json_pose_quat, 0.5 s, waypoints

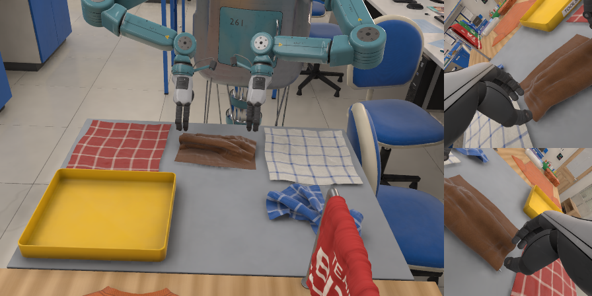R 424 -153 61, 3 0 -100, 100 5 3, 29, tips 15 25 124, 21 69 125, 4 69 125. L 412 43 78, 3 0 -100, -100 -5 -3, 31, tips 15 -23 125, 21 -70 125, 4 -70 125. Base. Camera 1446 62 685, -82 -8 -56, -13 99 5
{"right": {"position": [0.424, -0.153, 0.061], "rotation": [0.010, 0.687, 0.726, 0.011], "gripper": 0.029, "thumb": [0.015, 0.025, 0.124], "index": [0.021, 0.069, 0.125], "middle": [0.004, 0.069, 0.125]}, "left": {"position": [0.412, 0.043, 0.078], "rotation": [0.011, -0.725, 0.688, -0.013], "gripper": 0.031, "thumb": [0.015, -0.023, 0.125], "index": [0.021, -0.070, 0.125], "middle": [0.004, -0.070, 0.125]}, "base": [0.000, 0.000, 0.000]}

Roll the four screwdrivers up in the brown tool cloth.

{"right": {"position": [0.434, -0.152, 0.069], "rotation": [0.012, 0.627, 0.779, 0.015], "gripper": 0.025, "thumb": [0.015, 0.028, 0.124], "index": [0.021, 0.068, 0.125], "middle": [0.004, 0.067, 0.125]}, "left": {"position": [0.423, 0.044, 0.081], "rotation": [0.013, -0.671, 0.741, -0.017], "gripper": 0.026, "thumb": [0.015, -0.027, 0.125], "index": [0.021, -0.069, 0.125], "middle": [0.004, -0.068, 0.125]}}
